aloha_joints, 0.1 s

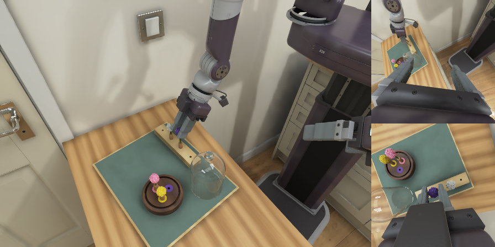R joints 14 33 59 81 0 -22 0, 465 -294 114, 47 -12 -88, -25 -97 0, 28. L joints 2 34 10 114 54 53 -7, 374 53 300, -20 -65 -73, -69 62 -37, 94. Torso joints 930. Camera 778 92 651, -46 -53 -71, -75 67 -1
[0.027, 0.599, 0.173, 1.997, 0.948, 0.922, -0.124, 1.00, 0.253, 0.576, 1.033, 1.418, 0.006, -0.391, -0.008, 0.29, 0.930]

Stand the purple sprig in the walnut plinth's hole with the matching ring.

[0.027, 0.600, 0.173, 1.997, 0.947, 0.923, -0.123, 1.00, 0.252, 0.575, 1.034, 1.420, 0.009, -0.393, -0.011, 0.26, 0.930]
